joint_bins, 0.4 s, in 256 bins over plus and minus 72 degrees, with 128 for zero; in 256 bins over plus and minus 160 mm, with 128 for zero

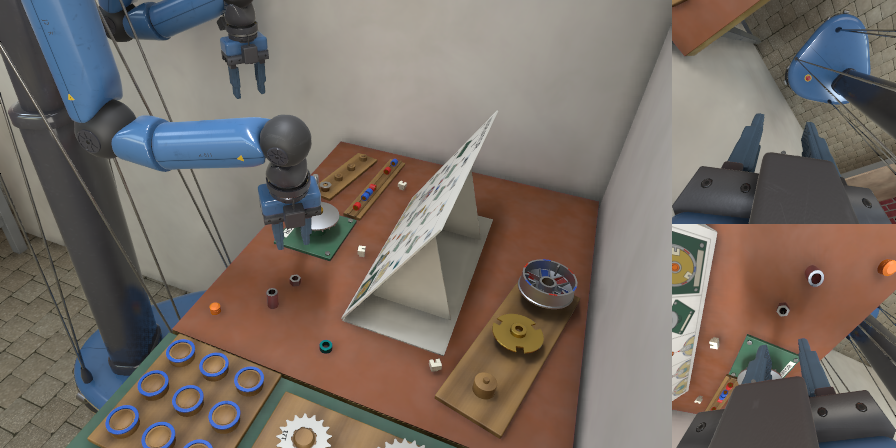R joints 14 -2 105 11 -107 60, 406 -258 98, -2 19 -98, -95 -32 -4, 36. L joints -12 -28 141 0 -113 -48, 250 180 175, 2 0 -100, -86 -50 -1, 49. Torso joints 840. Base. Camera 524 -982 704, -4 78 -62, 100 6 1

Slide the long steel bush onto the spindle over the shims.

139 122 134 112 134 98 97 128 128 128 128 128 128 132 128 128 128 128
